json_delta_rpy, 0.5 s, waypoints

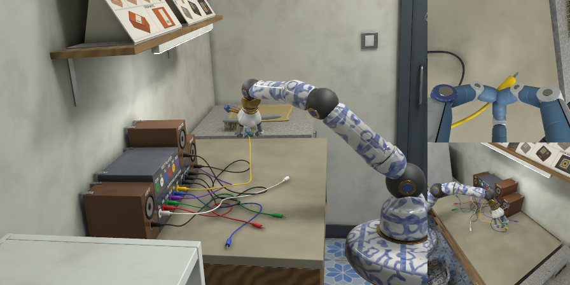R 639 -301 115, 26 -49 -83, -59 -77 26, 1, tips 0 -10 133, 5 2 130, -8 6 133. Base. Camera 76 1474 687, 35 -89 -30, -93 -34 -8

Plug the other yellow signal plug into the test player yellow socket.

{"arm": {"position": {"x": -51.0, "y": 100.1, "z": 48.8}, "rotation": {"roll": -0.4, "pitch": -1.4, "yaw": 16.1}, "thumb": {"thumb_x": 0.0, "thumb_y": 10.0, "thumb_z": -7.0}, "index": {"index_x": -8.4, "index_y": -4.9, "index_z": -6.5}, "middle": {"middle_x": 12.4, "middle_y": -8.2, "middle_z": -10.5}}, "base": {"forward": 0.1, "left": -0.1, "turn_left": 0.0}}
